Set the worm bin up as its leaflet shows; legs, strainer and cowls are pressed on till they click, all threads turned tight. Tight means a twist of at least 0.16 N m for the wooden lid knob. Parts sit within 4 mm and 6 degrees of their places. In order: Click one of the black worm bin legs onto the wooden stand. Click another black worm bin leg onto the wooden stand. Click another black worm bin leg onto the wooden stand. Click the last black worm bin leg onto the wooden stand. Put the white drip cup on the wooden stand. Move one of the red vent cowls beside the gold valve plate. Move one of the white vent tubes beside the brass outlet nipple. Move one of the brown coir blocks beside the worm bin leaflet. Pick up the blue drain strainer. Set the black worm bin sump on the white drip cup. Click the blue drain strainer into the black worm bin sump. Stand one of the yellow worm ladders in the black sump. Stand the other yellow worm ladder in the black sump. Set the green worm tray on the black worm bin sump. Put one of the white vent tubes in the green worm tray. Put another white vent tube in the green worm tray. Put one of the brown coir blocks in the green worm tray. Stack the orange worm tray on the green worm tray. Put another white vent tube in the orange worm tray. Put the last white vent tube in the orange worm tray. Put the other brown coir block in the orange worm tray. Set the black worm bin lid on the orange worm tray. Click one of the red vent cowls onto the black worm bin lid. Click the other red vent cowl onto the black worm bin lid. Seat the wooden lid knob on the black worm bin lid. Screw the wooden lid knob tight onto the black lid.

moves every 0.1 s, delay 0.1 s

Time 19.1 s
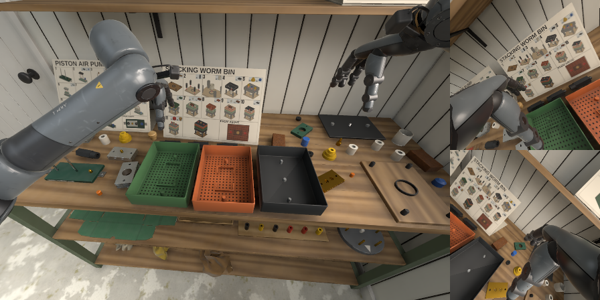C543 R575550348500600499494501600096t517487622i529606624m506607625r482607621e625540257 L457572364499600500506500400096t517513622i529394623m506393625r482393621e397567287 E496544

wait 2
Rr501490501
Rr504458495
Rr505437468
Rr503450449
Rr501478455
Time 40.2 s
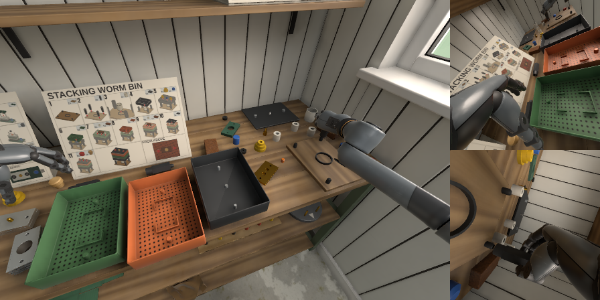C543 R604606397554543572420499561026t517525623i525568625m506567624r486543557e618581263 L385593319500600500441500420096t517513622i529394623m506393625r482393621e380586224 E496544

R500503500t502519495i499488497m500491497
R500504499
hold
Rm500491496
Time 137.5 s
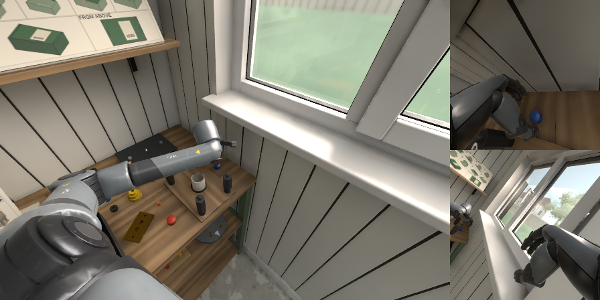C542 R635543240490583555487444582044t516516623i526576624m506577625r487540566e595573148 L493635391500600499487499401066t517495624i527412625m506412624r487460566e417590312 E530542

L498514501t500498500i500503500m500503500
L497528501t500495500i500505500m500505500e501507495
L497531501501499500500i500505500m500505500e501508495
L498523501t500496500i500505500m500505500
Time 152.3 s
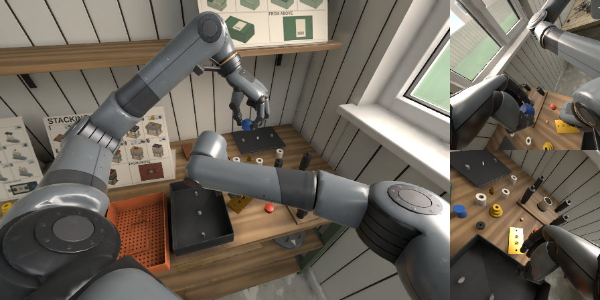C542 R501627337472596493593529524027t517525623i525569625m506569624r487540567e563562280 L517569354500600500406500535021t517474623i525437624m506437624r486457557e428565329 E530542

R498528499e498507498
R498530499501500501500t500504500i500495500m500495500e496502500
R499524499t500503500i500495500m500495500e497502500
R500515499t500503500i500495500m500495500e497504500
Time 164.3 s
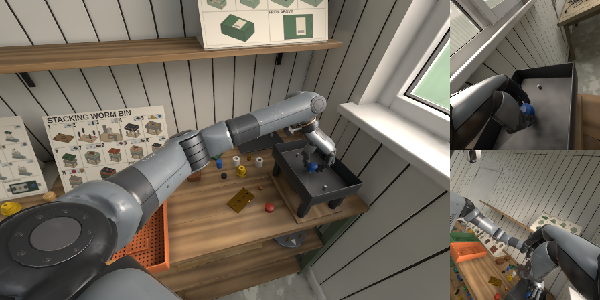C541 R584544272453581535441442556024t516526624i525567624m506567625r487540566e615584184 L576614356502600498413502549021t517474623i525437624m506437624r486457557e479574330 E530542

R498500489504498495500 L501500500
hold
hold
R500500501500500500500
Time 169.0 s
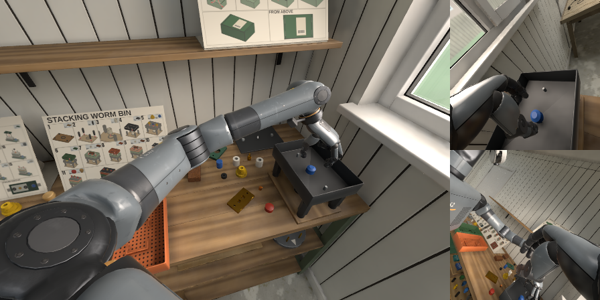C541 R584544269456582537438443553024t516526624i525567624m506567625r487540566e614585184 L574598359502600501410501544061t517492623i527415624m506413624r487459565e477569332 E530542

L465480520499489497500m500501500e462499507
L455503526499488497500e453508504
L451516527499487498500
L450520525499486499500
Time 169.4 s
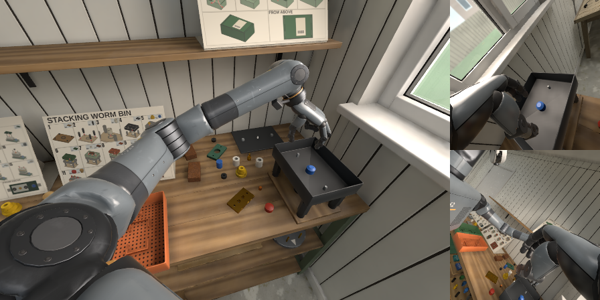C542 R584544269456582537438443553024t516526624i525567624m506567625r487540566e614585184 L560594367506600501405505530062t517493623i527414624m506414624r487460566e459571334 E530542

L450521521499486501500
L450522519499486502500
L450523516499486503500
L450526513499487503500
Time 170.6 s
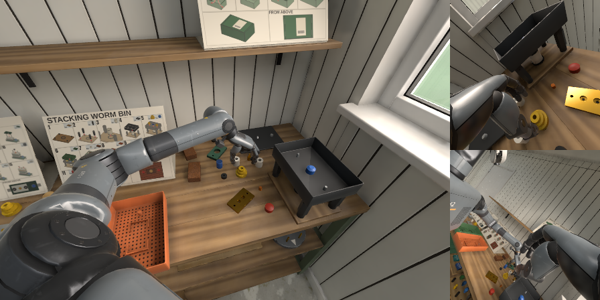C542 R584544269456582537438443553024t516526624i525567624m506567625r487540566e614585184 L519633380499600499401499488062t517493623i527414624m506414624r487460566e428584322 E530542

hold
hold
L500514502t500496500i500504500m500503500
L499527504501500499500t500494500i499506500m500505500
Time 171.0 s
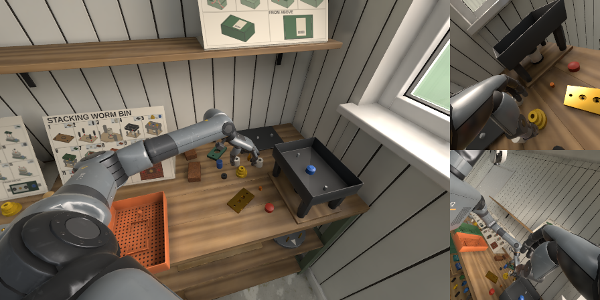C542 R584544269456582537438443553024t516526624i525567624m506567625r487540566e614585184 L519634380499600500401499488062t517492623i527414624m506414624r487460566e428584322 E530542

L499529504m500505500
L499523502t500495500i500505500m500505500
L500515501t500496500i500505500m500505500
L500508500t500496500i500505500m500505500
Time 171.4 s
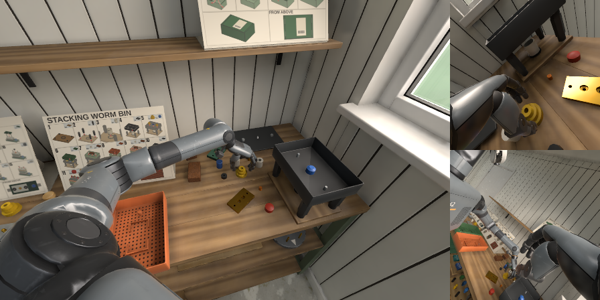C542 R584544269456582537438443553024t516526624i525567624m506567625r487540566e614585184 L519645381500600500401500488048t517486623i526421624m506421624r487460566e430588321 E530542

Lt500496500i500504500m500505500
Lt500496500i500504500m500505500
Lt500496500i500504500m500505500
Lt500496500i500504500m500505500
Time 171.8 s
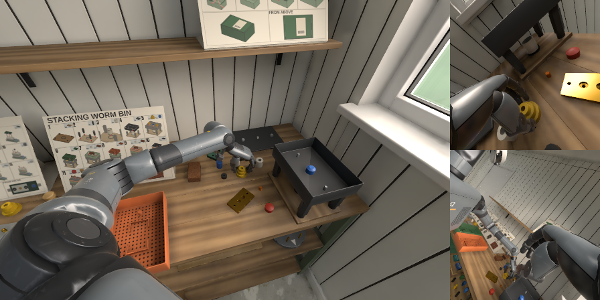C542 R584544269456582537438443553024t516526624i525567624m506567625r487540566e614585184 L519646381500600500401500488038t517481623i526427624m506427624r487460566e430588321 E530542

Lt500496500i500504500m500504500
Lt500496500i500504500m500505500
Lt500501500i500504500m500499500
Lt500494499i500502500m500502499
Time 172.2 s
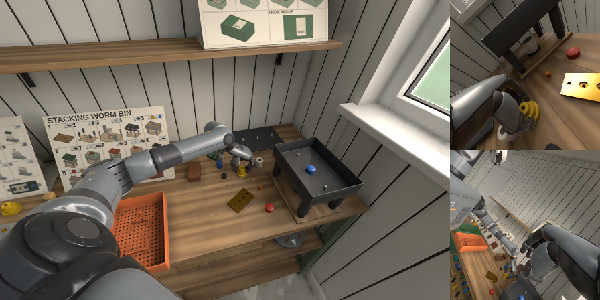C542 R584544269456582537438443553024t516526624i525567624m506567625r487540566e614585184 L519646381500600500401500488032t517479624i525431625m506431625r487460566e430588321 E530542

Lt501482496i500506498m500508497r500499498
Lt503472492i499511497m500512496r500500497
L500498500t502479495i499509498m500510497r500500497
L500486499t502479494i499510497m500512496r500500497
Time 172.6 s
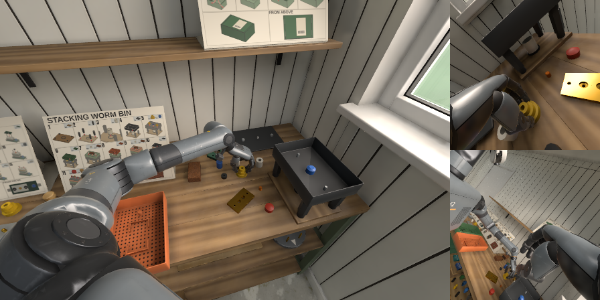C542 R584544269456582537438443553024t516526624i525567624m506567625r487540566e614585184 L519646381500600500401500488028t517476623i525432624m506431624r487460564e430588321 E530542

L500471498t502480495r500500497
L502456493r500500497
L505448485r500500497
L510450472500501500500t503477494i499510498e488482503
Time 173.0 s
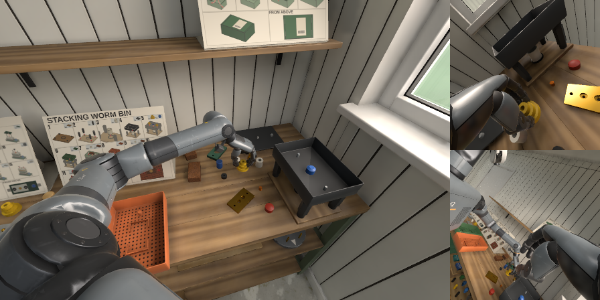C542 R584544269456582537438443553024t516526624i525567624m506567625r487540566e614585184 L520626376500600501401500488028t516476623i525432624m506432624r487460559e427583322 E530542

L515458460499502500500t503474492i499512497m500513495r500499498e489485501
L521464456499502500500t504471491i499514497m500515495r500499498
L526465459500502500500t504470490i499514496m500516494
L534466468500503500500r500499499
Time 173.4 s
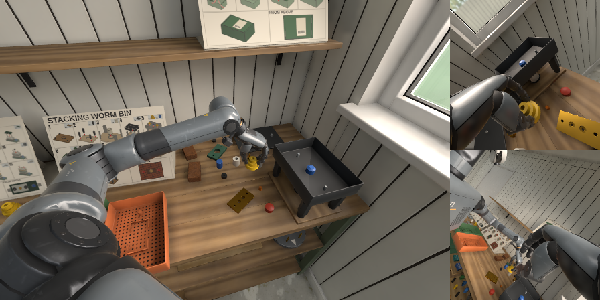C541 R584544269456582537438443553024t516526624i525567624m506567625r487540566e614585184 L529612361500600501400501491027t516476623i525433625m506432624r487459557e425578323 E530542

L543468480499504500500m500515494
L549473498499503500500
L552478514500503500500
L550484525500503500500
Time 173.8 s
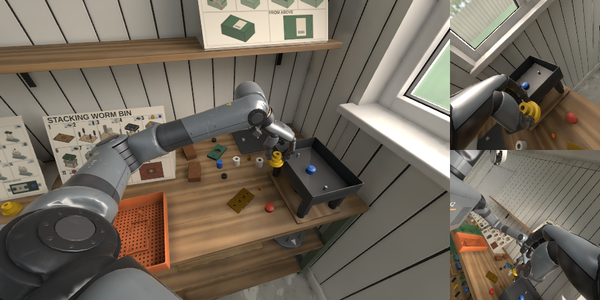C542 R584544269456582537438443553024t516526624i525567624m506567625r487540566e614585184 L548600358500600500400500495027t516476623i525433625m506432624r487458557e444576331 E530542

L545489532500502500500
L539495534501502499500
L534502532501502499500
L526515526
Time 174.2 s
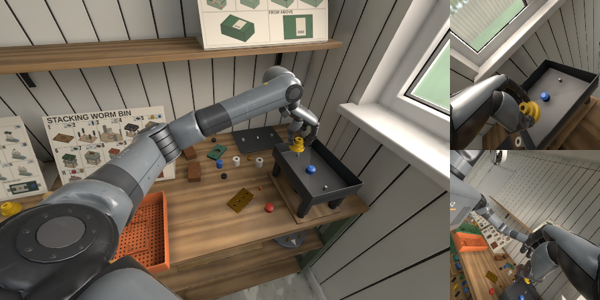C542 R584544269456582537438443553024t516526624i525567624m506567625r487540566e614585184 L566598372500600499400500499027t516476623i525433625m506432624r487458557e466570333 E530542

L519527519
L510530512501500499500
L503526506
L499516502
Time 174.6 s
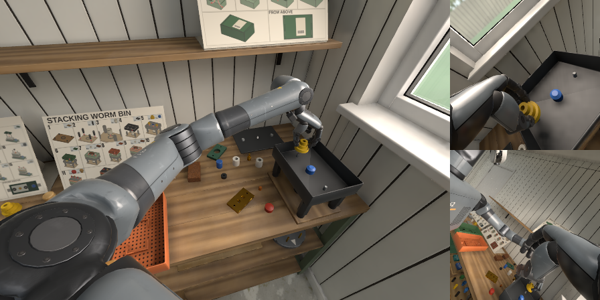C542 R584544269456582537438443553024t516526624i525567624m506567625r487540566e614585184 L572609377500600500400500499027t516476623i525433625m506432624r487458557e474572332 E530542

hold
hold
hold
L500501500
L499503500
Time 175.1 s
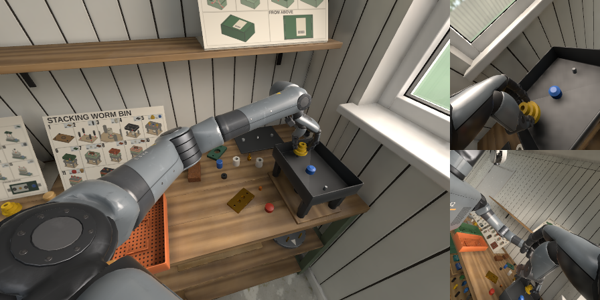C542 R584544269456582537438443553024t516526624i525567624m506567625r487540566e614585184 L572610377501600500400501499027t516476623i525433625m506432624r487458557e474573331 E530542

L498505500
L498505501501500499500
L498505500
L499505500
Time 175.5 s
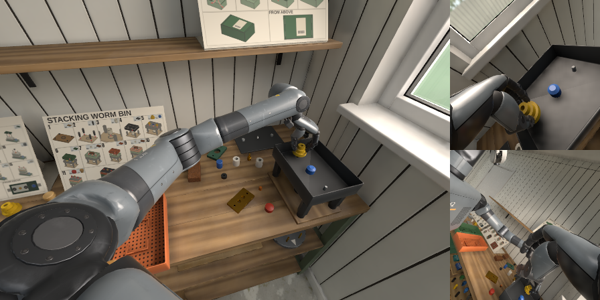C542 R584544269456582537438443553024t516526624i525567624m506567625r487540566e614585184 L571612377501600501400501499027t516476623i525433625m506432624r487458557e472575331 E530542

L500506500
L500506500
L500506500
L500505500
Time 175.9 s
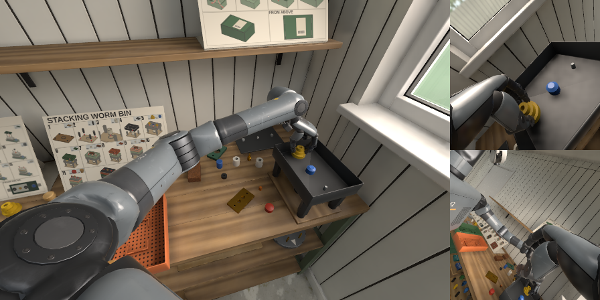C542 R584544269456582537438443553024t516526624i525567624m506567625r487540566e614585184 L571615377501600501400501499027t517476623i525433625m506432624r487458557e473576331 E530542

L500506500
L500506500
L500506500
L500505500
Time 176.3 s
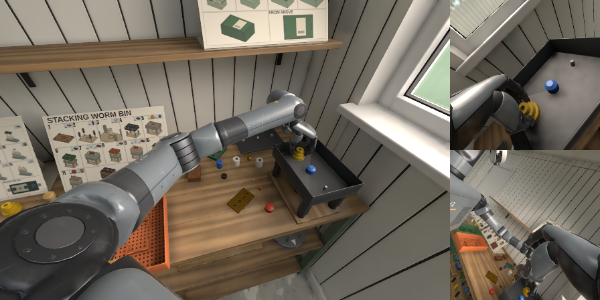C542 R584544269456582537438443553024t516526624i525567624m506567625r487540566e614585184 L571617377502600501400502499027t516476623i525433624m506432624r487458557e473576330 E530542

L500500500
hold
hold
L499500500
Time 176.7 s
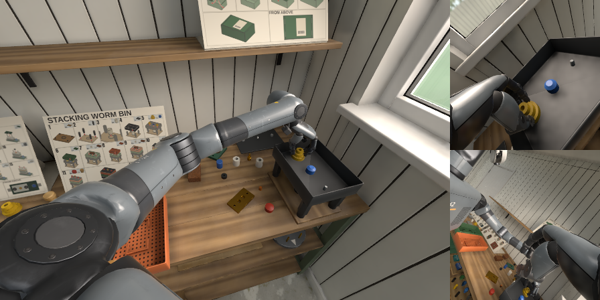C542 R584544269456582537438443553024t516526624i525567624m506567625r487540566e614585184 L571617377501600501400501499027t517476623i525433624m506432624r487458557e473576330 E530542

hold
hold
Lt504475492i499512496m500513495
L500499500t501489498i500505499m500506499
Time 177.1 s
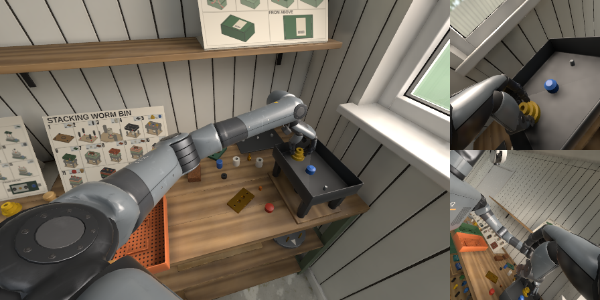C542 R584544269456582537438443553024t516526624i525567624m506567625r487540566e614585184 L571617377501600501400501499027t517476623i525433624m506432624r487458557e473576331 E530542

Lt500501500i500499500m500499500
Li500499500
Lt500501500i500498500m500498500
L499497500t500501500i500498500m500498500
L499485500t500504500i500496500m500496500
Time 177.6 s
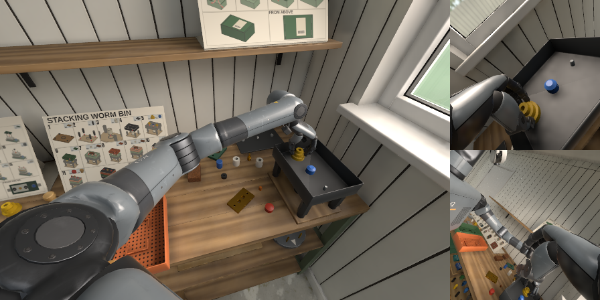C542 R584544269456582537438443553024t516526624i525567624m506567625r487540566e614585184 L571616377501600501400501499033t516479624i526430625m506429625r487458557e473576331 E530542

L497472498499501499500t500509500i501491500m500491500r500501505
L489462491496504496500t500513500i501486500m500486500
L477460484492507493500r500501505
L461478479488510488500r500501505
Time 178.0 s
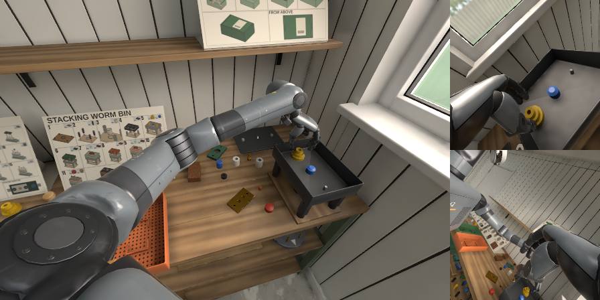C542 R584544269456582537438443553024t516526624i525567624m506567625r487540566e614585184 L568604375506600497400506503054t516489624i527418625m506417625r487459561e466574332 E530542

L449500475487512483500r500501505
L442514476489511480500i500499500
L442519480493510480500
L443523482497508482500
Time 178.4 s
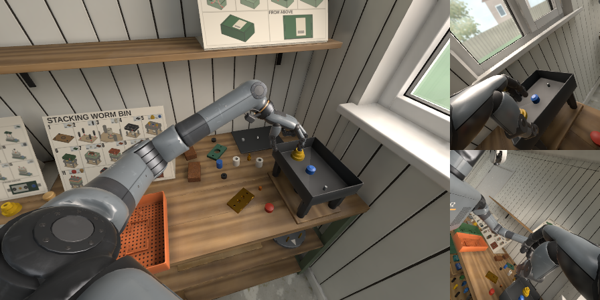C542 R584544269456582537438443553024t516526624i525567624m506567625r487540566e614585183 L547604364528594480406532516062t516493624i527415625m506414625r487460566e442588325 E530542

L445526483499506483500
L448526484501505485500
L454524487503505487500e467515469
L465520490504504491500e477510476
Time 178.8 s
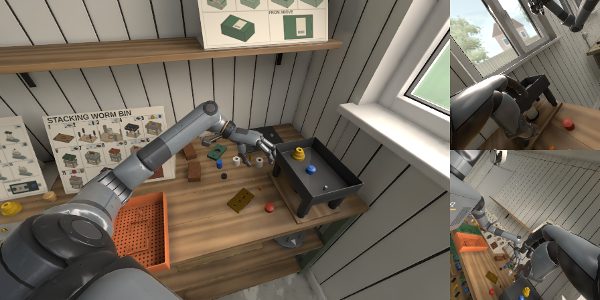C541 R584544269456582537438443553024t516526624i525567624m506567625r487540566e614586184 L525613357548585478418552524062t516493624i527414625m506414625r487460567e423597310 E530542

L476516493503502494500e486508482
L488509496501501497500
hold
hold
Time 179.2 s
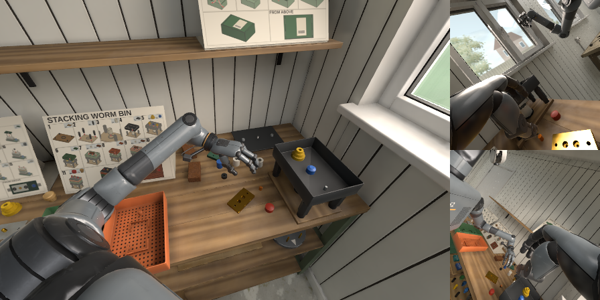C542 R584544269456582537438443553024t516526624i525567624m506567625r487540566e614585184 L516618355554582480423558528062t516493624i527414625m506414625r487460567e420599305 E530542

hold
B500500501
B500500510
B500500527
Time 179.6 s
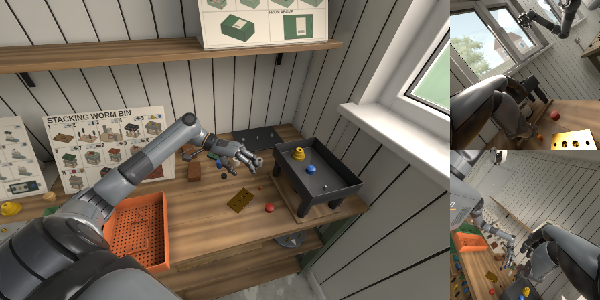C542 R584544269456582537438443553024t516526624i525567624m506567625r487540566e614585184 L516619355554582480423558528062t516493624i527414625m506414625r487460567e419599305 E530542

R499500501 L498500500 B500500547
B500500559
B500500562
B500500556
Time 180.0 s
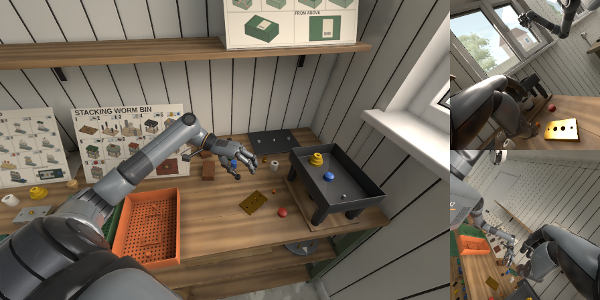C542 R584544269456582537438443553024t516526624i525567624m506567625r487540566e615585186 L516619355554582480423557528062t516493624i527414625m506414625r487460567e417599304 E530542

B500500544
B500500526
hold
R502500498 L502500499
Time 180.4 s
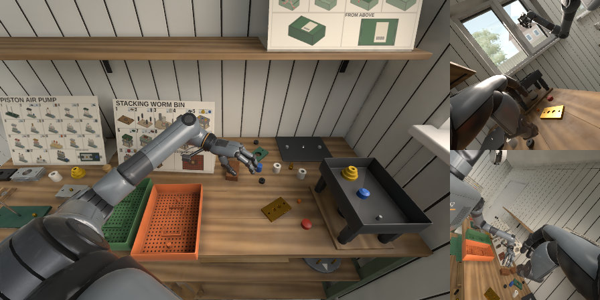C542 R584544269456582537437443553024t516526624i525567624m506567625r487540566e615585184 L516619355554582480423558528062t516493624i527414625m506414625r487460567e420599305 E530542

hold
hold
hold
hold
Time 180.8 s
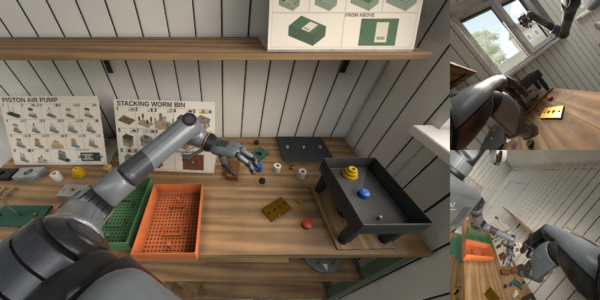C541 R584544269456582537438443553024t516526624i525567624m506567625r487540566e614585184 L516619355554582480423557528062t516493624i527414625m506414625r487460567e419599305 E530542

L495487501500499500500
L487475502499496501500
L468475504498491503500
L451484506497486505500
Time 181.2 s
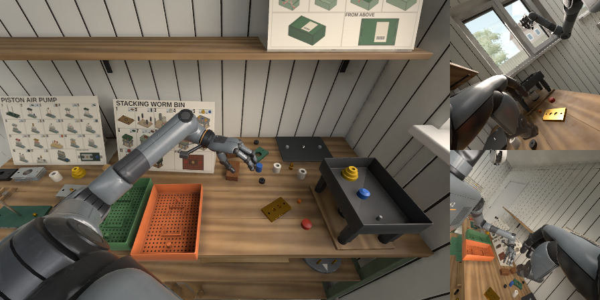C542 R584544269456582537438443553024t516526624i525567624m506567625r487540566e614585183 L512612355554582481421557525062t516493624i527414625m506414625r487460567e413596303 E530542

L441492507496483506500
L439499507496483506500
L440502508496483506500e470484467
L440503509496482506500
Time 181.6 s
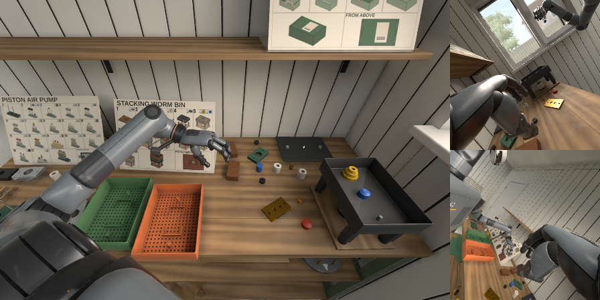C542 R584544269456582537438443553024t516526624i525567624m506567625r487540566e614585184 L487609359550586490414550501062t516493624i527414625m506414625r487460567e399589289 E530542

L440504509496482506500
L440505508496483507500
L438505509496483507500
L439506509496483506500e488488476
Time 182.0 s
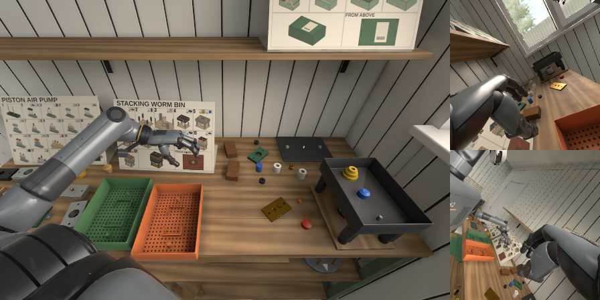C541 R584544269456582537438443553024t516526624i525567624m506567625r487540566e614585184 L461610363543590498412541475062t516493624i527414625m506414625r487460567e391585276 E530542

L439507509496482506500
L440507508496482507500
L440507508496482507500
L440508509496483507500
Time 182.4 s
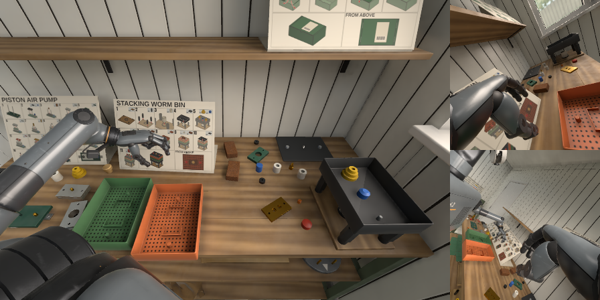C542 R584544269456582537438443553024t516526624i525567624m506567625r487540566e614585184 L434613367535594503419532450062t516493624i527414625m506414625r487460567e387581267 E530542

L441509509496483506500e495490492
L441509509496482506500e495488494
L441510509496483507500e496489498
L440510509496482507500e497491501
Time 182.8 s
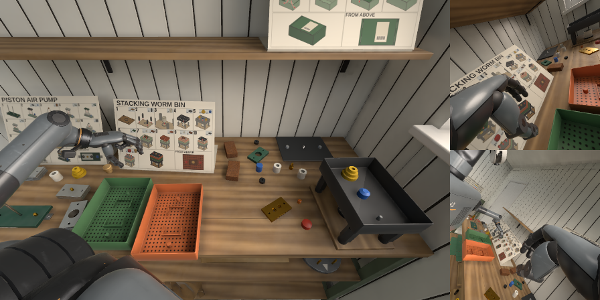C542 R584544269456582537438443553024t516526624i525567624m506567625r487540566e614585184 L408617371525597505433522429062t516493624i527414625m506414625r487460567e386577265 E530542

L441511508496482507500e498493503
L441512509497483507500e498491506
L442513509497483507500
L441513509496483507500
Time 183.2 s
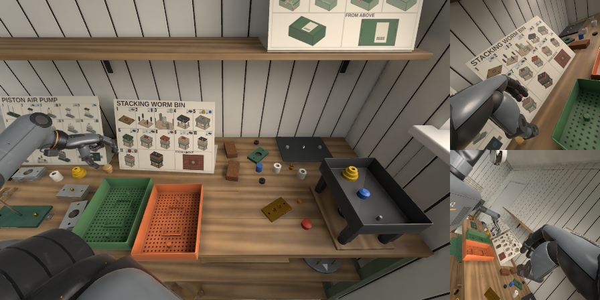C541 R584544269456582537438443553024t516526624i525567624m506567625r487540566e614586184 L382621375515599505452512413062t516493624i527414625m506414625r487460567e385574268 E530542

L442513510496483506500
L443514509497483506500
L449516509497484507500
L457517507497487506500
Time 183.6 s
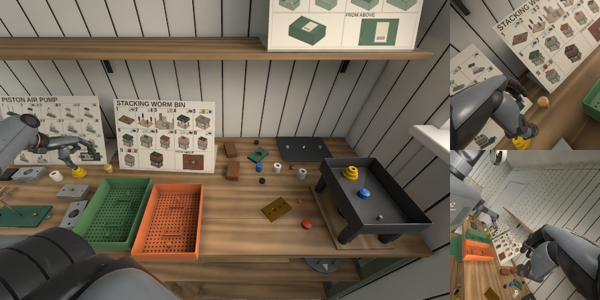C542 R584544269456582537438443553024t516526624i525567624m506567625r487540566e614585184 L357627378506600502475504403062t516493624i527414625m506414625r487460567e387572278 E530542

L470514506498491504500
L481511504499494503500
L491507502
hold
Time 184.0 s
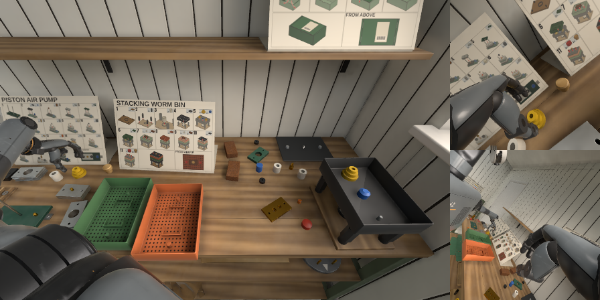C542 R584544269456582537438443553024t516526624i525567624m506567625r487540566e614585184 L344633380501600500487500401062t516493624i527414625m506414625r487460567e390573285 E530542

hold
hold
hold
hold
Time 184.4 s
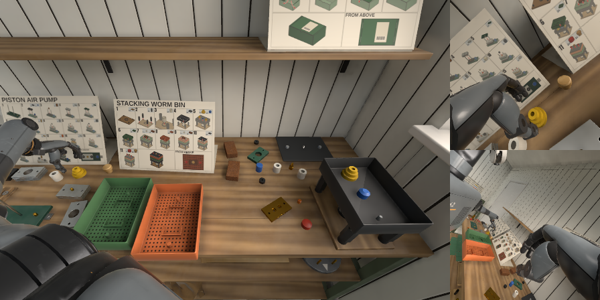C542 R584544269456582537438443553024t516526624i525567624m506567625r487540566e614585184 L344633380500600500487500401062t516493624i527414625m506414625r487460567e389573285 E530542

L500513502t500495500i500505500m500505500
L499526503
L499528503t500495500i500505500m500505500
L499522502500500501500t500496500i500505500m500505500
